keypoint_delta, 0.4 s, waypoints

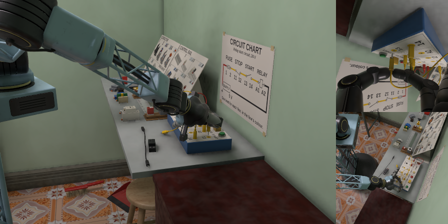R 140 460 1162, 51 57 64, -81 6 58, 3, tips 0 -16 158, 30 125 157, 0 11 160, -30 126 156. Camera 565, 0 34 94, 100 0 0

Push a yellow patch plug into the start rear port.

R501505506498500503505499498t500507496i500500500m500490494r500500500
